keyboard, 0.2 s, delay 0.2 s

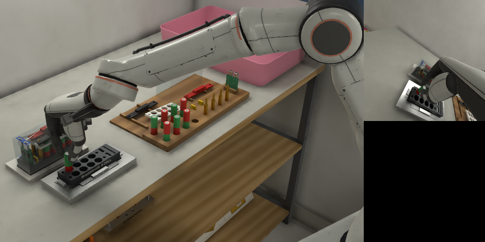R -243 730 989, -9 100 4, -74 -9 66, 2, tips 16 53 176, 23 88 178, 9 64 89, -14 61 79, -31 60 73. Camera 1604, 2 54 84, 100 -4 0

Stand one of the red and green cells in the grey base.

> z5 thumb 0 -2 0 index 0 3 0
